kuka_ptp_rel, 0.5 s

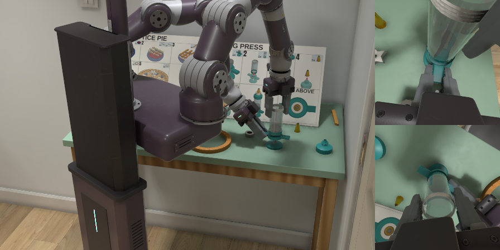R joints -4 34 22 96 0 28 118, 455 -164 934, -1 0 -100, -91 41 1, 54. L joints -29 58 21 95 -44 -38 6, 437 -125 841, 26 -62 -74, -92 -38 0, 17. Torso joints 767. Base. Camera -810 -999 1679, 62 63 -47, 70 -71 -2

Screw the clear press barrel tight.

R: PTP_REL {A1 -0.18, A2 -0.32, A3 0.52, A4 -0.32, A5 -0.59, A6 0.02, A7 -57.89}
L: GRIP(0.3)
